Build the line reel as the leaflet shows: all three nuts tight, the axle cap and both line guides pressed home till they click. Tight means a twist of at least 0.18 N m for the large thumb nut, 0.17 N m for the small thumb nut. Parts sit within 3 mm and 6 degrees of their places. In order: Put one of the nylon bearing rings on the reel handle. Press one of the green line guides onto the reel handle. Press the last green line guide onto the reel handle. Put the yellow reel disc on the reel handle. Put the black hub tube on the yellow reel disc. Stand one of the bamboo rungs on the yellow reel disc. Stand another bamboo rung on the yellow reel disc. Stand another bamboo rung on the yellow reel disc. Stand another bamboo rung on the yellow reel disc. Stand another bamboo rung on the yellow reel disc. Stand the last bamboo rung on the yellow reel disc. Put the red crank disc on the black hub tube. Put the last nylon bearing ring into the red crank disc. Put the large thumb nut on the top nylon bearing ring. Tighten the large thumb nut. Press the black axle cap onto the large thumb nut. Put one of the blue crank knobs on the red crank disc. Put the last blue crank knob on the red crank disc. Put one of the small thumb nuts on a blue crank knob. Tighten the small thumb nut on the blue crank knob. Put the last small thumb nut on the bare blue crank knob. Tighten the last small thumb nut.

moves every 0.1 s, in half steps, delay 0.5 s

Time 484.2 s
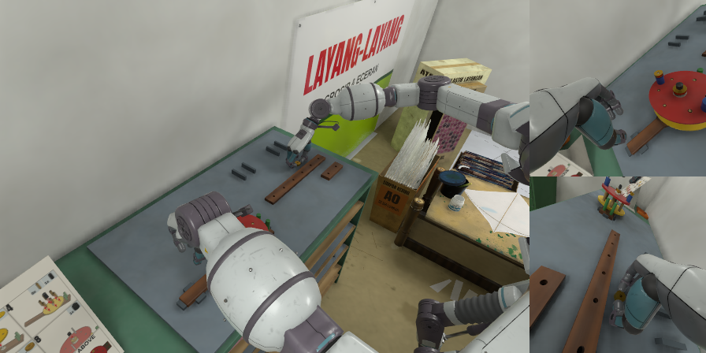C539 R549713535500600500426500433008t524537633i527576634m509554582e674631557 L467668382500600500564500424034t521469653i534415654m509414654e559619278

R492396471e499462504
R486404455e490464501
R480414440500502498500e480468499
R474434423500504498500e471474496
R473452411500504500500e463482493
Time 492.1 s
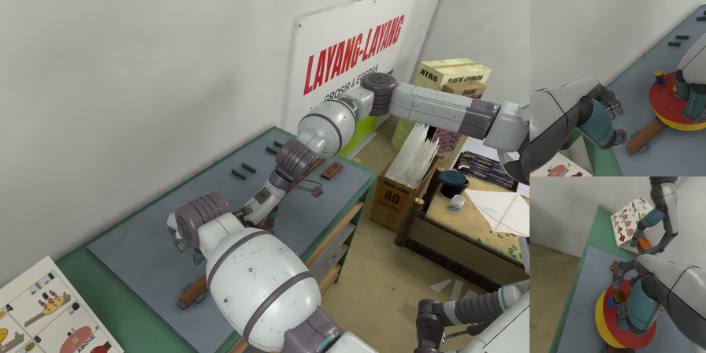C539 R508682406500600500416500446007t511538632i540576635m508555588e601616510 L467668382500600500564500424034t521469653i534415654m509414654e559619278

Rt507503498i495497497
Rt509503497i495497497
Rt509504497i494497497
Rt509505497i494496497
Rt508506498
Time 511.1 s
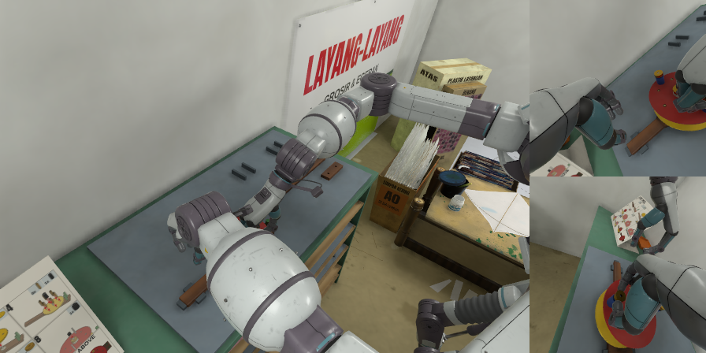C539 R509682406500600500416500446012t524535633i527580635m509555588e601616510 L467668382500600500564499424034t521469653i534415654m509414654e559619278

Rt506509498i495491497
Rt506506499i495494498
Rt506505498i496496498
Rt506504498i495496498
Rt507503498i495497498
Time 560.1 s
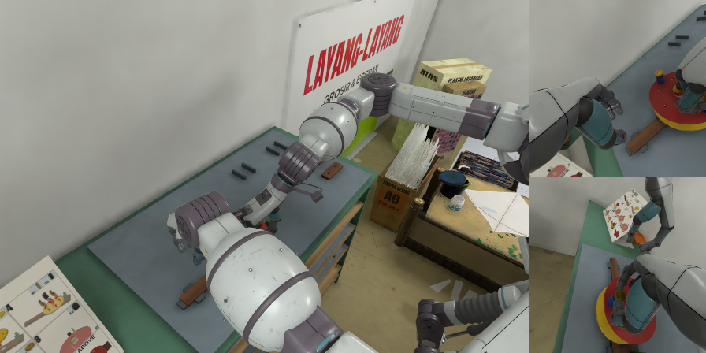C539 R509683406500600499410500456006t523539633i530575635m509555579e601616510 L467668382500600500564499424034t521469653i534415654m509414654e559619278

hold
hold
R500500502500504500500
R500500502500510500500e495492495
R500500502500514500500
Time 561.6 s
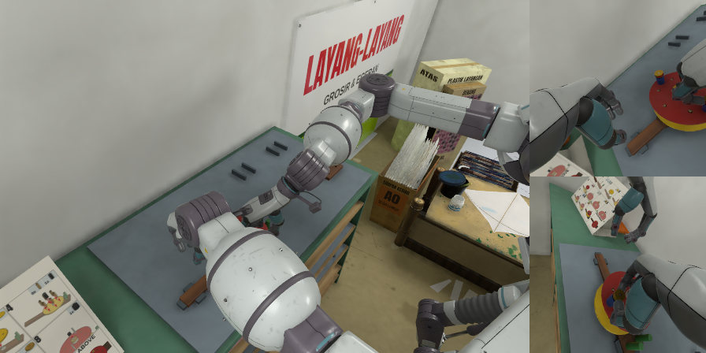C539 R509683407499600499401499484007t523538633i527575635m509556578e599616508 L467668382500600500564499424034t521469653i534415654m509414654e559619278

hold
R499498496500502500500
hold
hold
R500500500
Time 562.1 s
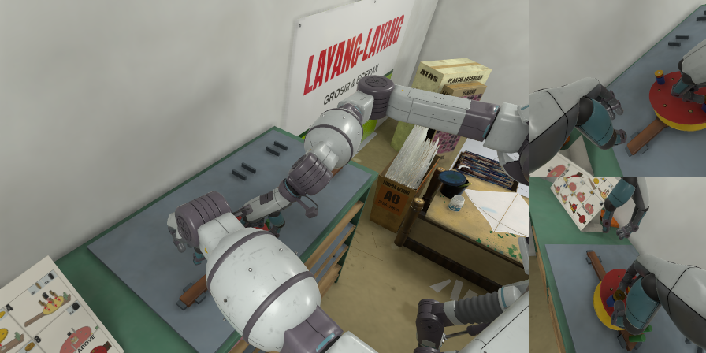C539 R509683407500600500400500499007t522538633i527575635m509556578e598616505 L467668382500600500564499424034t521469653i534415654m509414654e559619278

hold
R500500498
hold
Rt506518492i503486493
R499500496t503508497i501494497
R499498494t500499500i500499500
Ri500501500
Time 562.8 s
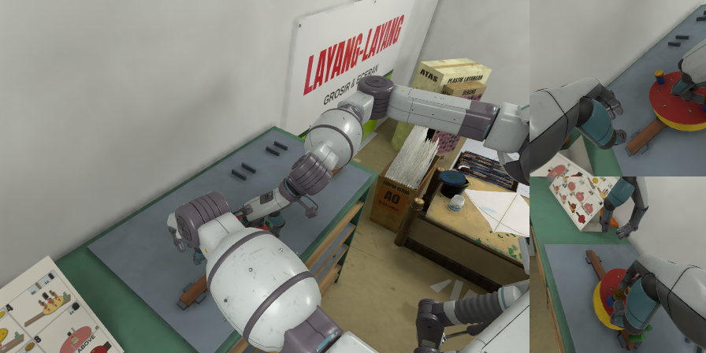C539 R509683407500600500400500500007t523538633i527575635m509556578e598616505 L467668382500600500564499424034t521469653i534415654m509414654e559619278

Rt500499500
Ri500501499
R500500498t501498499i500502499
Rt502493501i499507499m500499503
Rt502490501i498511500m500499508
Rt502493500m500498509
Rt501499499i499504501m500499509
Rm500500507
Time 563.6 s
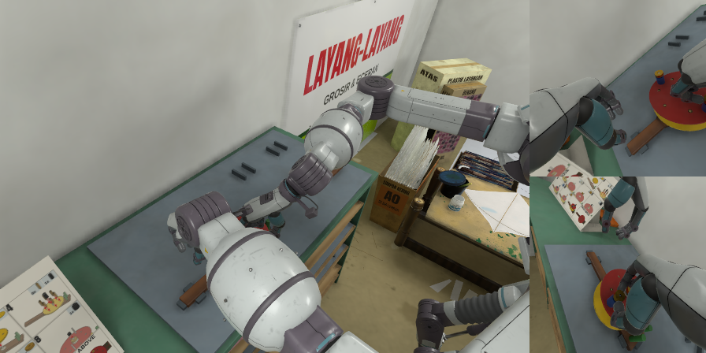C539 R509683407500600500400500500010t522536633i527577635m509556578e598616505 L467668382500600500564499424034t521469653i534415654m509414654e559619278

hold
hold
Rm500500501
hold
hold
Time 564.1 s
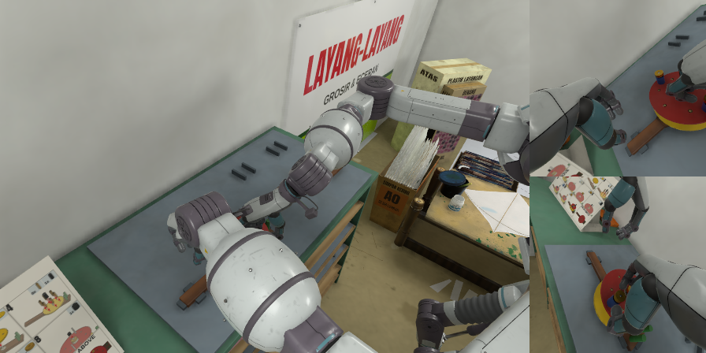C539 R509683406500600500400500500024t524527633i525588635m509554588e597616504 L467668382500600500564500424034t521469653i534415654m509414654e559619278

R500486500
R500466502
R503442508
R510426517t500498500i500502500e510454519
R517426536500502500500t500495501i499505501e520452532
R525436553500506500500t496492507i498509506e530460543
R533454570500516500500t498491510i498508509e536470548
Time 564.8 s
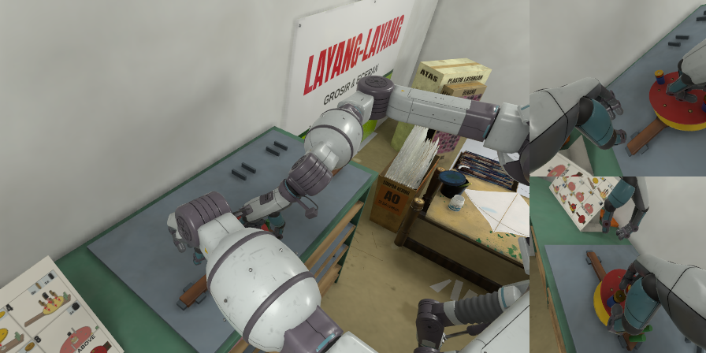C539 R509682406500600500400500500022t524529633i525587635m509554593e598616504 L467668382500600500564499424034t521469653i534415654m509414654e559619278

R537468584500526500500t496494508e541480551
R540482592500528498500t500497504i499502504e547488557
R542492591500526498500e552492558
R542494593502526498500e551494554
R542502593502526498500t501500500e551498550
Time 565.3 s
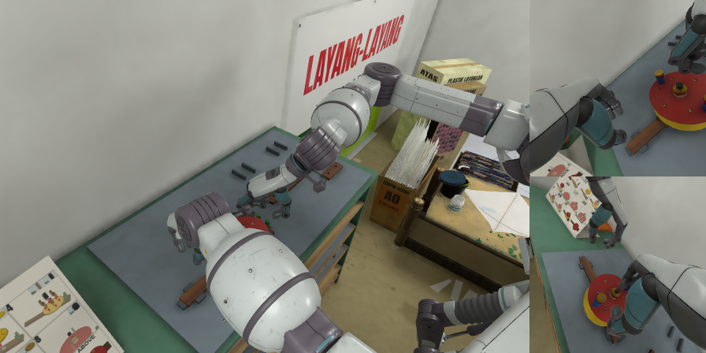C539 R512665413499600500400499502029t524524635i524592637m509554593e602606511 L467668382500600500564500424034t521469653i534415654m509414654e559619278

R539504586502528498500e550496548
R536504578500526500500e545500539
R530506563502518498500e538500531
R523510552502510498500e531504524
R515512538e529504523
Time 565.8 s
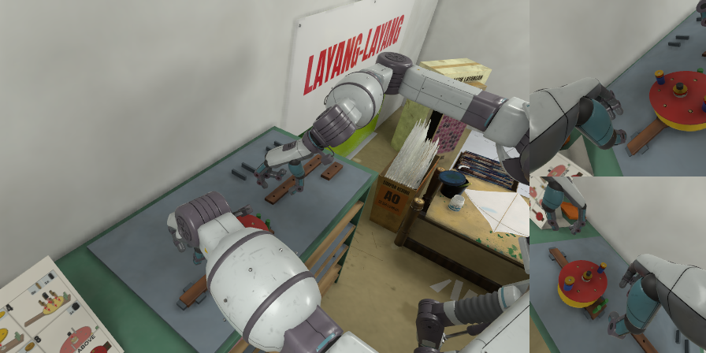C539 R523660437499600499403499525038t522518643i522598645m509554593e615603527 L467668382500600500564500424034t521469653i534415654m509414654e559619278

R514516530
R508510517
hold
hold
hold
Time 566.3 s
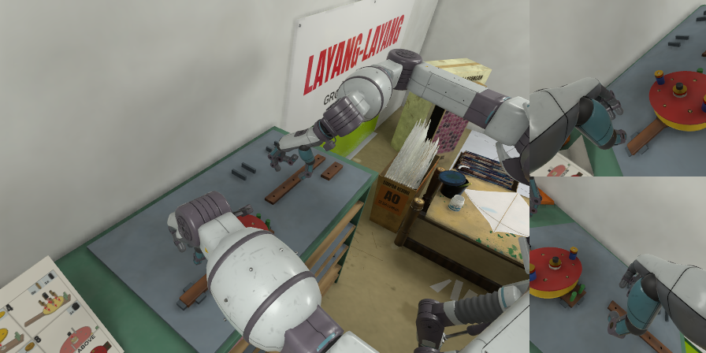C539 R532661456499600500410499543038t522518643i522598645m509554593e627603537 L467668382500600500564500424034t521469653i534415654m509414654e559619278

hold
hold
hold
hold
hold
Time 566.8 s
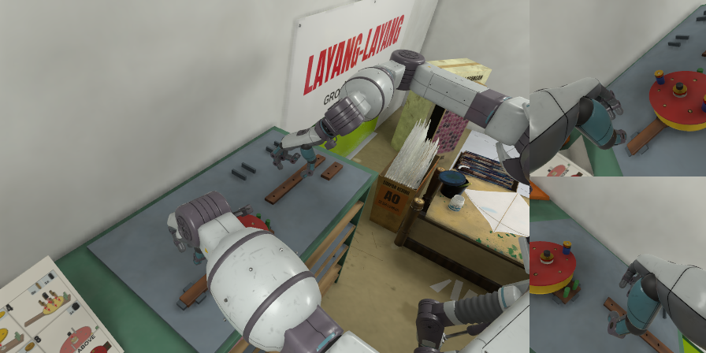C539 R534663460500600500410500543038t522518643i522598645m509554593e630604540 L467668382500600500564500424034t521469653i534415654m509414654e559619278

hold
hold
hold
hold
hold
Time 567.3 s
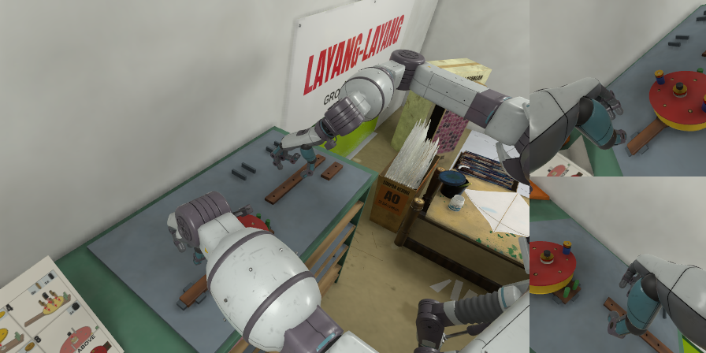C539 R534663460500600500410500543038t522518643i522598645m509554593e630604540 L467668382500600500564500424034t521469653i534415654m509414654e559619278

hold
hold
hold
hold
hold
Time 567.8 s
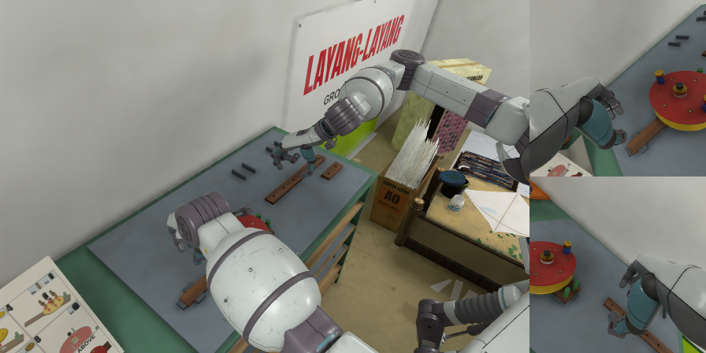C539 R533663460500600500410500543038t522518643i522598645m509554593e630604540 L467668382500600500564500424034t521469653i534415654m509414654e559619278

done
